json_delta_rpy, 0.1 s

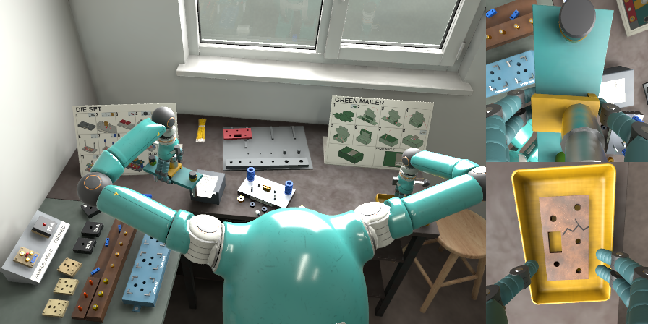R 380 -517 802, -2 -6 -100, -97 23 1, 73, tips 0 -45 145, 12 44 147, -12 45 147. L 455 333 989, 0 0 -100, 84 -54 1, 65, tips 0 41 145, 12 -41 146, -12 -41 146. Base. Camera -542 209 1979, 71 -9 -69, -12 -99 1

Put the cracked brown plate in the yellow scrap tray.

{"right": {"position": {"x": 0.0, "y": 0.6, "z": 6.0}, "grip": 0.42, "thumb": {"thumb_x": 0.0, "thumb_y": 7.0, "thumb_z": -1.0}, "index": {"index_x": 0.0, "index_y": -8.1, "index_z": 0.0}, "middle": {"middle_x": 0.0, "middle_y": -8.0, "middle_z": 0.0}}, "left": {"grip": 0.40}}
